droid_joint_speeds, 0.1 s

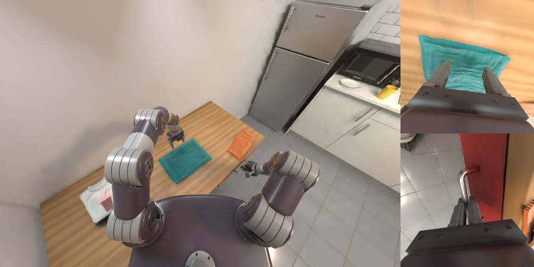R joints 38 64 67 32 74 33 -59, 428 -323 714, 40 36 -84, 62 57 54, 12. L joints -5 41 40 60 0 39 -135, 523 151 909, -1 0 -100, 64 -77 -1, 75. Torso joints 791. Base. Head 0 52. Camera 18 -3 1660, 62 0 -79, 0 -100 0

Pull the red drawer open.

[0.04, -0.01, 0.01, 0.00, -0.02, 0.01, -0.03, 1.00, 0.00, 0.00, 0.00, 0.00, 0.00, 0.00, 0.00, 0.20, 0.000, 0.000, 0.000, 0.00, 0.00, 0.00]
